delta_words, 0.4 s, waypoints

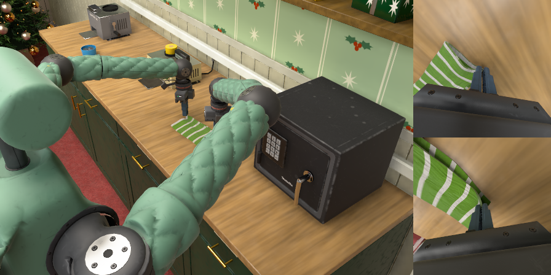R 33 950 1294, -6 100 -5, 99 6 9, 3. L -106 952 1459, 2 100 -9, 26 8 96, 5. Camera 983, -1 60 80, 100 1 0

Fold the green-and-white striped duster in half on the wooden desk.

R right 5 down 1 away 3 tipaway 4 tipright 4 open 40 L right 3 away 2 tipaway 0 open 40
